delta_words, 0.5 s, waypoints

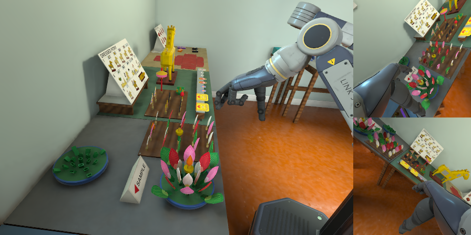R 639 332 1090, 0 100 0, -100 0 10, 96, tips 15 -12 123, 21 106 124, 4 106 125, -13 107 122, -28 104 102. L 191 267 479, 0 100 0, 86 0 -51, 96, tips 15 12 123, 23 -106 124, 6 -106 125, -10 -40 66, -22 -39 60. Base. Camera 604, 3 53 85, 100 -5 0

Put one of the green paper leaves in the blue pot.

R left 4 tipaway 0t500500500 L left 4 down 2 tipaway 0t500500500i499500500m500500500r500500500l500500500 B575551468
